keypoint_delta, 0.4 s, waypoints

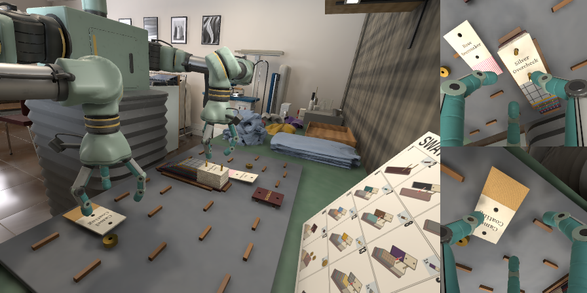R -218 273 391, 0 100 0, 40 0 92, 92, tips 0 -54 147, 46 27 147, -47 27 147. L 2 220 577, 0 100 0, -44 0 -90, 54, tips 0 36 146, 30 -17 146, -30 -17 146. Base. Camera 330, 3 34 94, 100 -8 0

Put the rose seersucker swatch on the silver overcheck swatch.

R482503485498499494500500503t500500500i501500500m500500500 L545500519491498459529499526t500518501i517490501m483490501 B500500500
